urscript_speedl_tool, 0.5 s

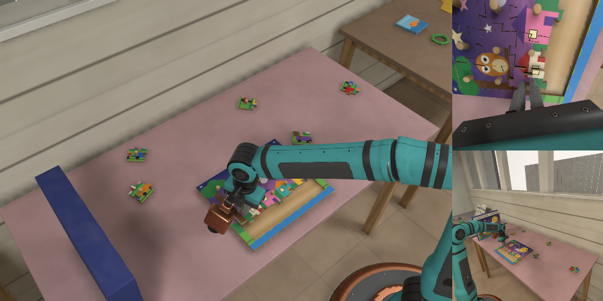R 56 1058 682, 0 100 0, 85 0 -53, 10. Camera 1099, 0 76 66, 100 0 0

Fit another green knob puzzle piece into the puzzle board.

speedl(in_tool([0.001, 0.001, 0.022, 0.00, 0.00, 0.00]), a=5)
rq_move(255)
